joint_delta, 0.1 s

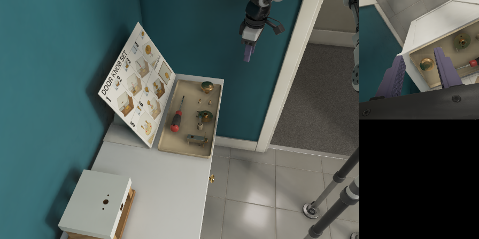R joints 61 110 -76 121 -66 91 -127, 627 30 263, 0 0 -100, -18 98 0, 42. Torso joints 655. Base. Camera 308 869 926, 39 -51 -76, -81 -59 -1

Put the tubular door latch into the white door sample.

R421474471511460484550500
